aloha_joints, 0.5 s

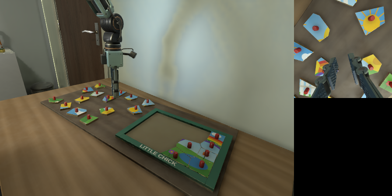R joints -25 52 -13 91 17 38 30, 551 150 792, 0 0 -100, -44 -90 0, 28. Torso joints 358. Base. Camera 168 -403 1061, 67 62 -41, 69 -72 4
[-0.444, 0.913, -0.231, 1.594, 0.294, 0.666, 0.527, 0.20, 0.358, 0.000, 0.000, 0.000]

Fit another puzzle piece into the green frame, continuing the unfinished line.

[-0.574, 0.985, -0.283, 1.490, 0.366, 0.714, 0.827, 0.20, 0.358, 0.000, 0.000, 0.000]
